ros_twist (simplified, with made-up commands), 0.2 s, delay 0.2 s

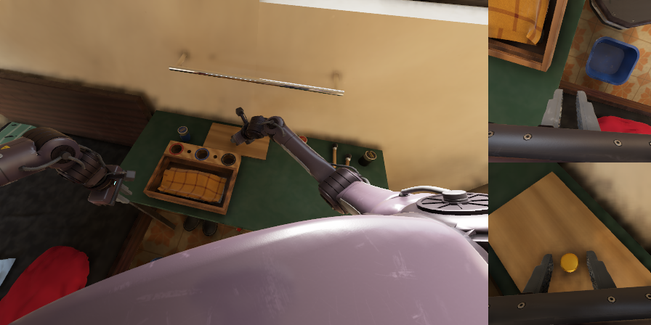R 655 -139 28, 51 25 -82, 44 -90 0, 45. L 446 302 117, 0 0 -100, -96 29 0, 18. Base. Camera 121 -17 723, 49 -14 -86, -27 -96 0

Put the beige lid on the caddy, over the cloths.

right_twist: {linear: {x: 0.000, y: 0.000, z: 0.000}, angular: {x: 0.00, y: 0.00, z: 0.00}}
right_gripper: {position: 0.005}
left_twist: {linear: {x: 0.000, y: 0.000, z: 0.000}, angular: {x: 0.00, y: 0.00, z: 0.00}}
left_gripper: {position: 0.018}
cmd_vel: {linear: {x: 0.000, y: 0.000}, angular: {z: 0.00}}
